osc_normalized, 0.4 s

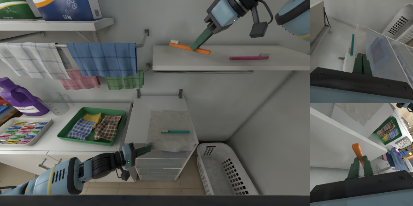R 545 -141 1302, 40 45 -80, -75 66 0, 13. L 370 32 882, 42 -88 -23, -22 15 -96, 2. Base. Head 0 43. Camera 151 0 1398, 73 0 -68, 0 -100 0

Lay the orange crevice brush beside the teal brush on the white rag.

[-0.280, -0.018, -0.004, 0.001, 0.001, 0.340, 1.00, 0.000, 0.000, 0.000, 0.000, 0.000, 0.000, 1.00, 0.000, 0.000, 0.000, 0.000, 0.000]
